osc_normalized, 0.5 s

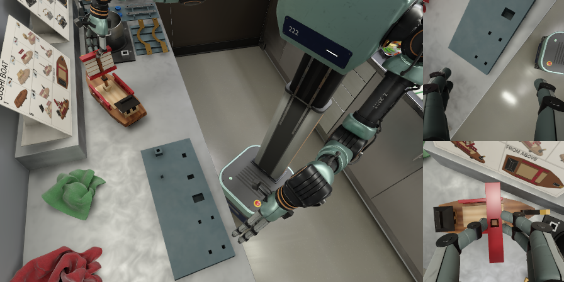R 538 -646 257, 34 -6 -94, -3 -100 5, 16, tips 0 -15 145, 12 18 146, -12 18 147. L 558 202 211, 25 -21 -94, -97 -11 -23, 126, tips 0 75 145, 12 -74 147, -12 -74 147. Base. Camera 838 241 926, -43 -36 -83, -72 69 8

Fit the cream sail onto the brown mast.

[0.005, -0.001, -0.134, 0.004, 0.004, 0.025, 0.98, 0.000, 0.000, 0.000, 0.000, 0.000, 0.000, 0.000, 0.000, 0.000, 0.000, 0.000, 0.000, 0.000, 0.000, 0.000, -1.00, 0.000, 0.000, 0.000, 0.000, 0.000, 0.000, 0.000, 0.000, 0.000, 0.000, 0.000, 0.000]
